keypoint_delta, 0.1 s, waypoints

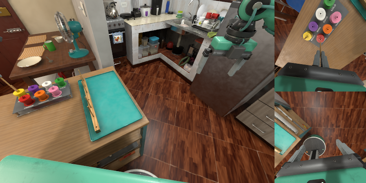R 306 253 351, 0 100 0, 99 0 -13, 110. L -672 320 416, -5 100 -8, 82 -1 -57, 5. Base. Camera 578, 0 72 69, 100 0 0

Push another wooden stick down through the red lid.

R500500500500500500500500500 L500510500496500503504500497 B500500500
